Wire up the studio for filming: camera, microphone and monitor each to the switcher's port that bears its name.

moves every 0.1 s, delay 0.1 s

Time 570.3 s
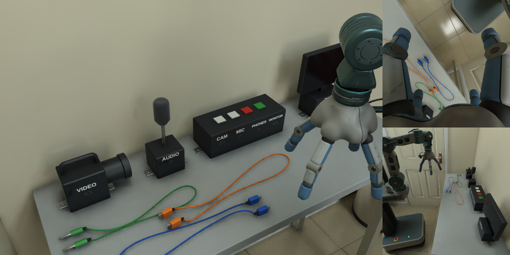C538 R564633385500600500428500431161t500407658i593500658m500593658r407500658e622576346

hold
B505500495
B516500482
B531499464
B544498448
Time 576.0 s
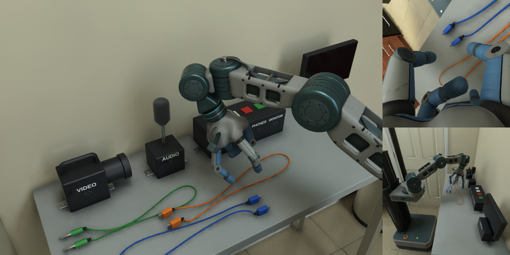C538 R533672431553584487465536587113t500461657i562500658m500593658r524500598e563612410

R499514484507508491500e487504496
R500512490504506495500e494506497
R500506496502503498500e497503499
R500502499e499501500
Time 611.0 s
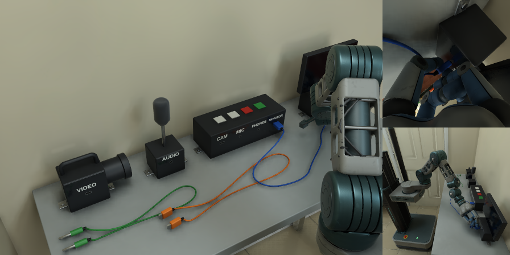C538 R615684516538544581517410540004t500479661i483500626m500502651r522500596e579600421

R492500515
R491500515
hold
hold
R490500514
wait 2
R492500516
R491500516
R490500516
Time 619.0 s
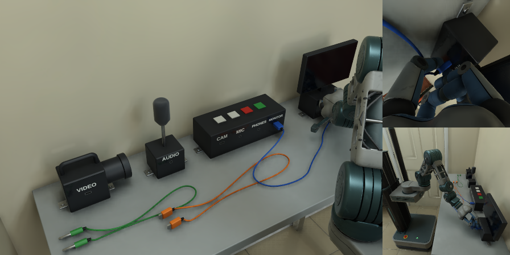C538 R615684517519543588508410542004t500479661i484500629m500502652r522500597e594595421

Rt500487496m500501500
Rt500487496
Rt500484497m500501501
Rt500485501
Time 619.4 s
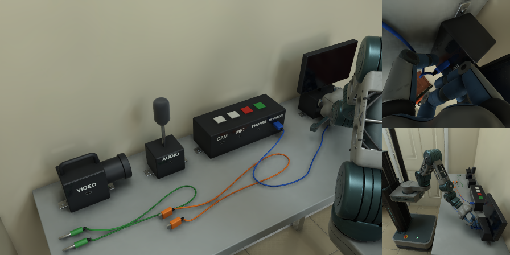C538 R615683517518543588508410542018t500466657i485500630m500503652r522500597e594595421

Rt500491503m500499500
Rt500497503
Rt500501502
hold
Rm500498499
hold
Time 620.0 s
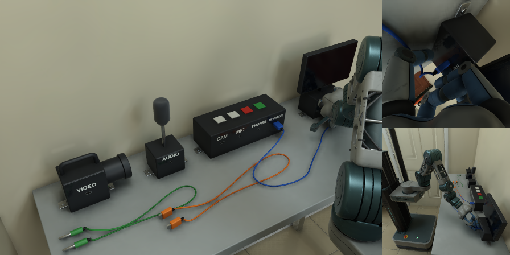C538 R615683517518543588508410542028t500456660i485500630m500503652r522500597e594595421

Rm500497498
hold
R496499495
R489497487
R483491477499497499500
R482483470498493496500m500501500
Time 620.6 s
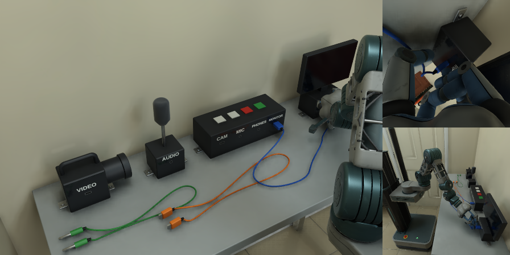C538 R612683514518543588508410543026t500456660i485500630m500500651r522500597e593594419

R479480469497489492500t500502499m500502502
R472483476496486490500t500504498m500503502
R466488483496485489500t500504498m500502502
R464491486496484489500
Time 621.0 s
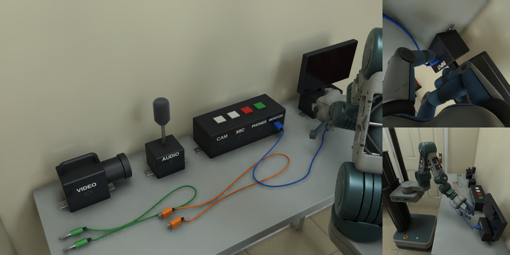C538 R602676502509546588490412547025t500459659i485500630m500502652r522500597e590585408

R464493487497483488500t500501499
R464494488497483489500
R464495488497484489500
R463495488498484489500
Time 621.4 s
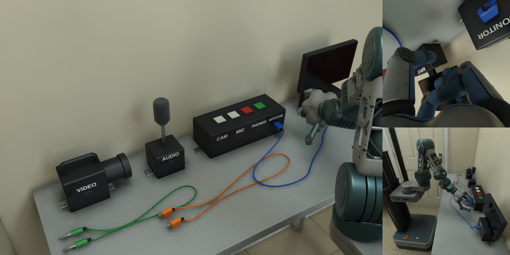C538 R586673497496549587465418545024t500461658i485500630m500503653r522500597e587582400

R463496487499483489500
R464497486499483489500
R465498485499483489500
R465498484499483489500
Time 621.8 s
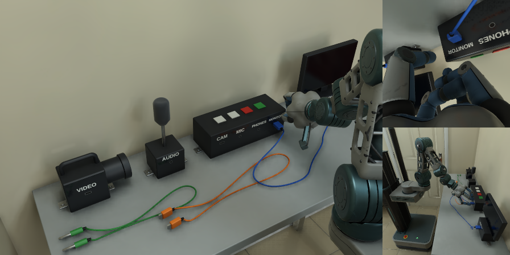C538 R571671491484553583442427535024t500461658i485500630m500503653r522500597e584580394

R466498484500484490500
R466498483500484490500
R467498482501483490500
R468499481501483490500e492499487
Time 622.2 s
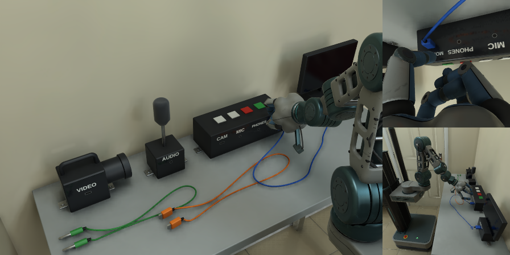C538 R556671484473556578425437519024t500461658i485500630m500503653r522500597e581578389

R469499481501483490500e487500487
R468499480501483490500e486499487
R470499479502483490500e487499487
R472499479503483490500e487500487
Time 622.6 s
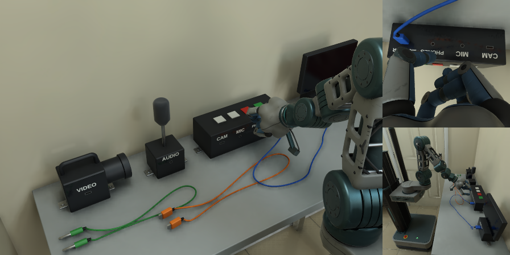C538 R542670475463559572414449498024t500461658i485500630m500503653r522500597e577578383

R471500478503482491500e488500487
R472500477502482491500e489500488
R474500477503483491500e490499488
R474500476504483491500e490499488
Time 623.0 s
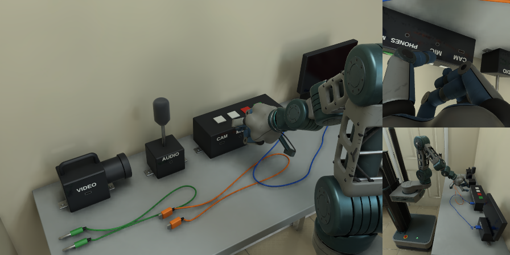C538 R530670465454562563411462474024t500461658i485500630m500503653r522500597e572578378

R475501475504483491500e490500488
R476501474503482492500e491500488
R478501474504482492500e491500488
R479501475504482492500e492500488
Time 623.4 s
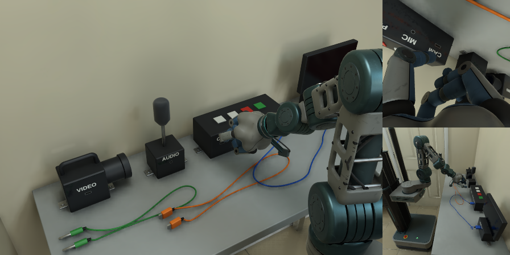C538 R520671454447565555417475450024t500461658i485500630m500503653r522500597e568578372

R479501474504483493500e492500489
R480502474505483493500e493500489
R481502473505482493500e493500489
R483502473505482493500e493500489
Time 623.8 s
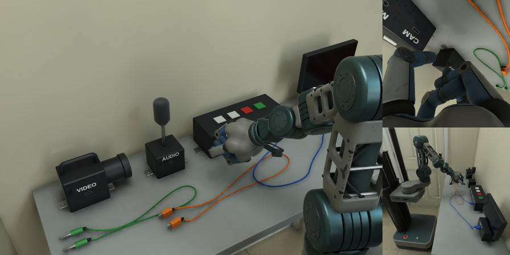C538 R511672443442567545431488429024t500461658i485500630m500503653r522500597e564578367

R484502473505482493500e494500489
R485503472505482494500e494500490
R486503473506482494500e494500491
R486503473506482494500e495500491
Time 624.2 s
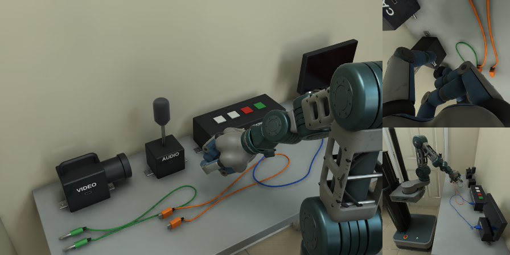C538 R505673431438570535451500413024t500461658i485500630m500503653r522500597e562578363

R487503473506482494500e494500491
R489504474506482495500e493501491
R490504473506482495500e493501492
R491505474505482495500e494501492
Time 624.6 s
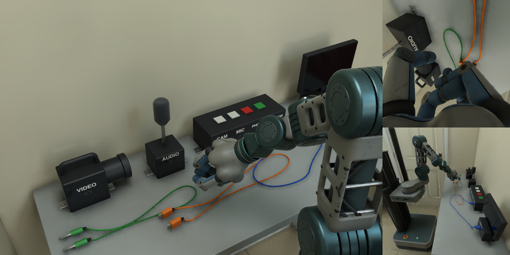C538 R499674420436573525476511404024t500461658i485500630m500503653r522500597e559578359

R492505475506482496500e494501493
R492506475506482496500e495502494
R492506476506482496500e495502495
R493507478506482496500e495503496
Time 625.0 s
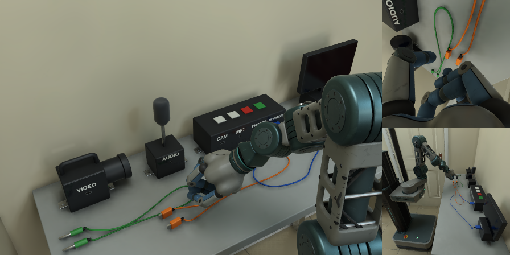C538 R496676409435575514503521402024t500461658i485500630m500503653r522500597e557578355

R494508482506484497500e496504499
R495507488504488498500e497504502
R495506494503491499500e497510497
R497506494503492499500
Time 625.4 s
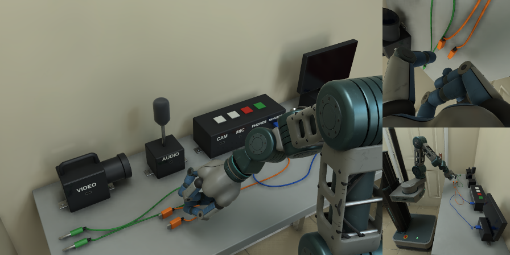C538 R493680402436577506524527407024t500461658i485500630m500503653r522500597e555579355

R498507493503492499500
R496510500503493499500e503521498
R493514504502493499500e504526502
R494511504502495499500e502519504
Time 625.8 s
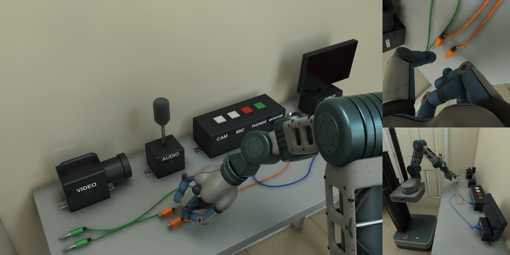C538 R491683400437577502535531411024t500461658i485500630m500503653r522500597e555586353

R497506504
hold
hold
Rm500493494
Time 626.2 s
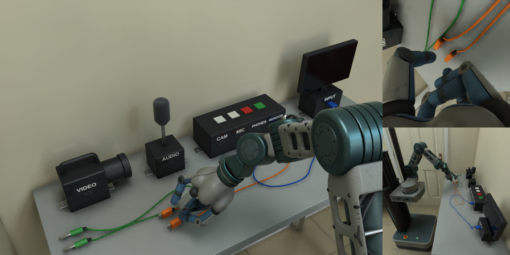C538 R490685402437578501538531413024t500461658i485500630m500503653r522500597e555591355

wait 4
Ri498500498
hold
hold
hold
R499504499500504500500
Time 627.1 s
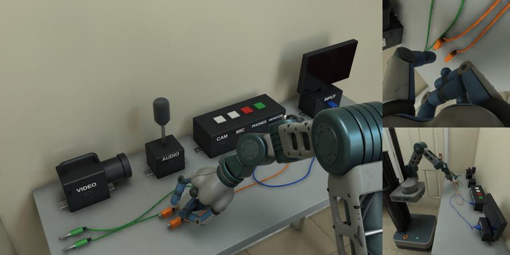C538 R490685402437578501538532413019t500461658i484500629m500498649r522500597e555590354

R499509499500507500500
R499514498500510500500
R499518499500511500500
R498519499500508500500
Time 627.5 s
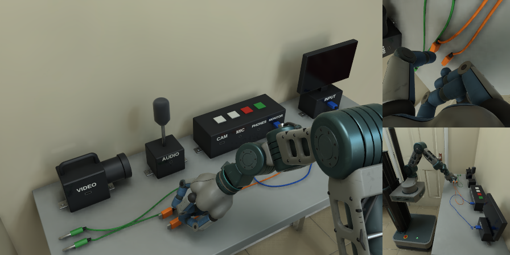C538 R490690401437578508528531409019t500461658i484500629m500498649r522500597e555591353

R499517500
R500514500
R500510500
R500505500
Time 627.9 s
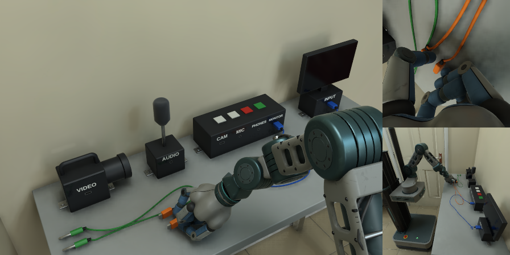C538 R489697401438578511523531408019t500461658i484500629m500498649r522500597e553593355

hold
Rm500496497
Rm500495496
Rm500494495
Rt500517502m500495496
Rt500519500m500496497
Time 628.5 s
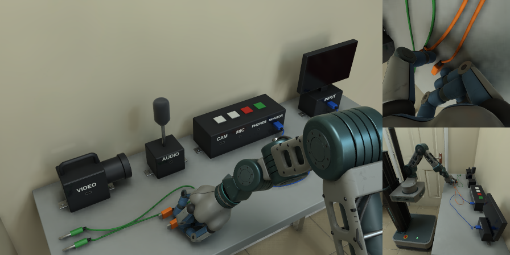C538 R490697401438578511524531408017t500461658i484500628m500497647r522500596e553594356

Rt500521498m500497497
Rt500525493
Rt500526491m500493495
Rt500528488m500488491
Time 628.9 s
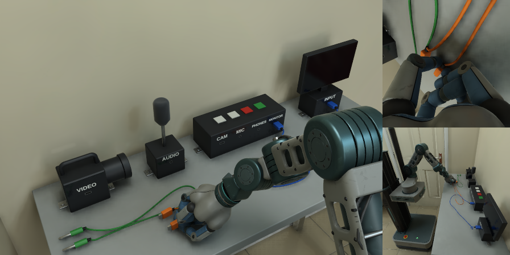C538 R489697402438577512523532408004t500478660i485500629m500501649r522500597e553593355

Rt500529485m500483487
Rm500482486
Rt500528485
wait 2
R502495499496502500500
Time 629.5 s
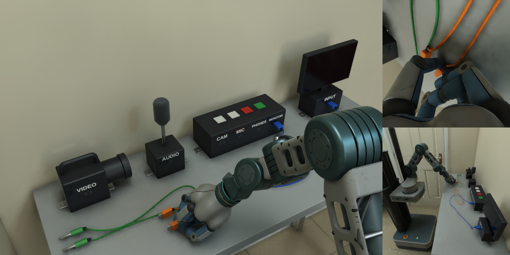C538 R489696402437577512523533408003t500480660i485500629m500502650r522500597e553593355

R505486502493506502500
R508480508491510504500
R511482511489512505500
R512486512488513506500
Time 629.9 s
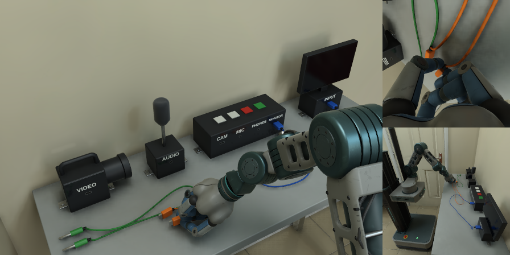C538 R491692403436576511515526405003t500481660i485500629m500503650r522500597e555591354

R513488513487513507500
R514489514487513507500
R514491516487513506500
R514493516486513506500
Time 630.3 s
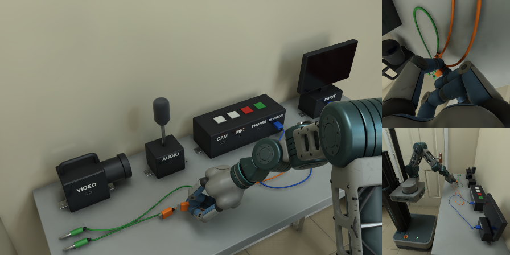C538 R497686408431572510494508401003t500481660i485500629m500503650r522500597e559590358

R514493516486513506500
R515494516486512506500
R515495516486512506500
R515496517486512506500
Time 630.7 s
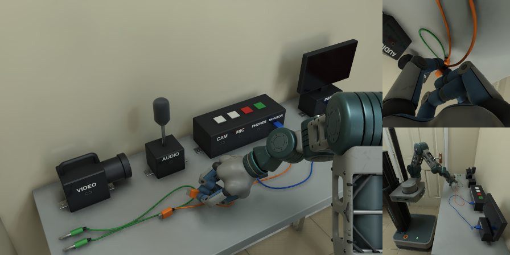C538 R502683415427568509476487404003t500481660i485500629m500503650r522500597e562591364

R515497517486512506500
R515497517486511506500
R515497517486511506500
R514498517485511506500
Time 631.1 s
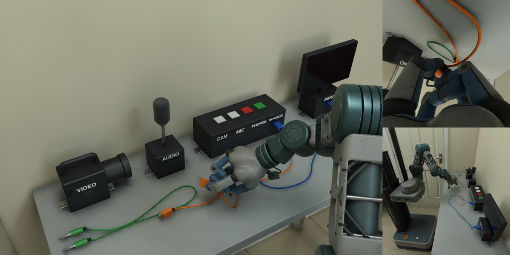C538 R509681422423564509462466414003t500481660i485500629m500503650r522500597e566592372

R514498517485511506500
R514499518485511506500
R515499518485511506500e513512520
R514500517484510506500
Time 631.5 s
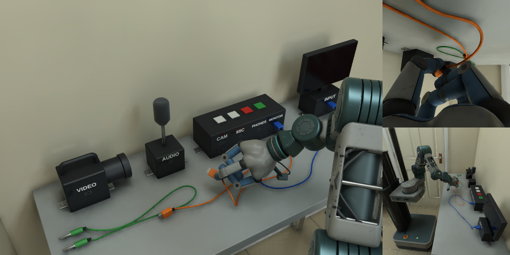C538 R514680429420559508453445431003t500481660i485500629m500503650r522500597e571595380

R513500518485510506500
R513501519485510506500
R513502518484510506500
R513502519484509506500
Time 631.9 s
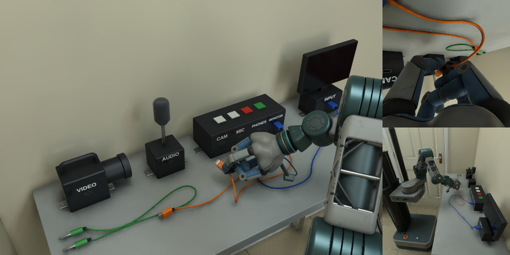C538 R520680437416554508449428453003t500481660i485500629m500503650r522500597e576599389

R512502519484509506500
R511503520484509506500
R510504519483509506500
R508506520483508506500
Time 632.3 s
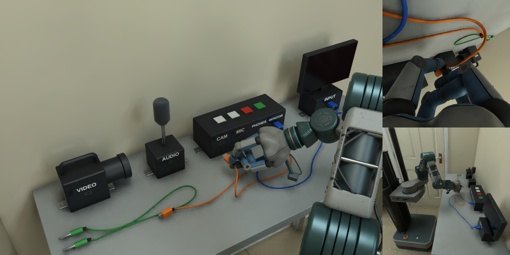C538 R525681445413548507451415478003t500481660i485500629m500503650r522500597e582604399

R505507519484507505500
R502507516488506504500
R499505511491505503500
R499503505
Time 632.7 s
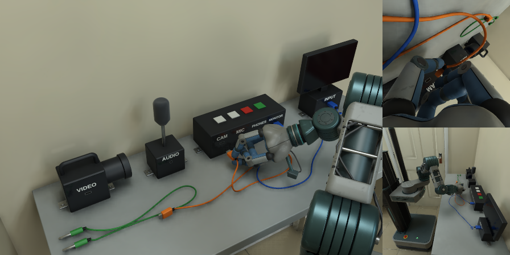C538 R527684453410543506457410503003t500481660i485500629m500503650r522500597e586610408

hold
hold
R496500510501501501500
R493500520501501502500
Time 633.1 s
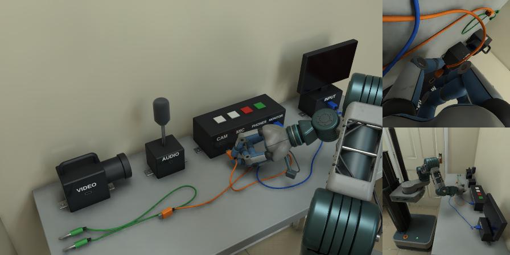C538 R527684454410542506458410508003t500481660i485500629m500503650r522500597e587611410

R493500521501501502500
R494500515
R495500510
R497500508
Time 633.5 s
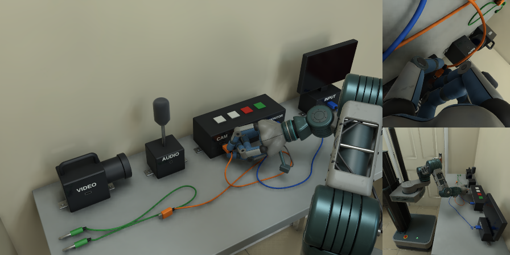C538 R524684461409540508460409507003t500481660i485500629m500503650r522500597e586614415

R498499508
R498499509
hold
R498500506
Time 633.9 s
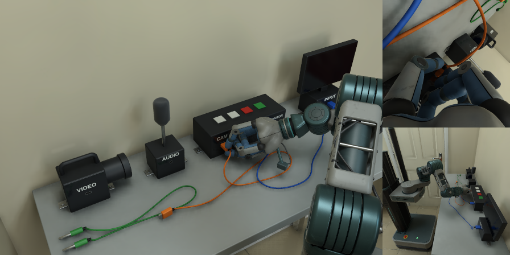C538 R523684463409541507460409508003t500481660i485500629m500503650r522500597e586615417

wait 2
R498500506
hold
R498500508
R498500509
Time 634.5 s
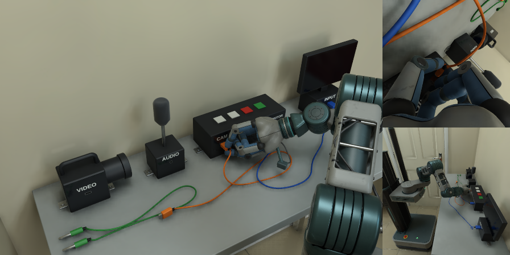C538 R523684464409541507460409508003t500481660i485500629m500503649r522500597e586615417

R497501508
R495501504
R496500503
R498500504
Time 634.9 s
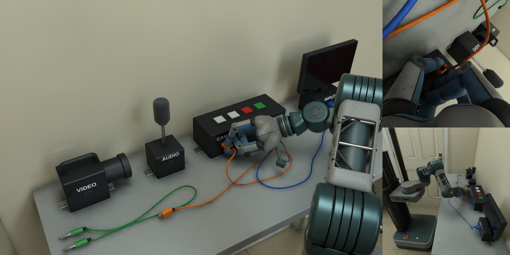C538 R522684466409540507460409507003t500481660i485500629m500502649r522500597e585615418

hold
R499501503
hold
hold
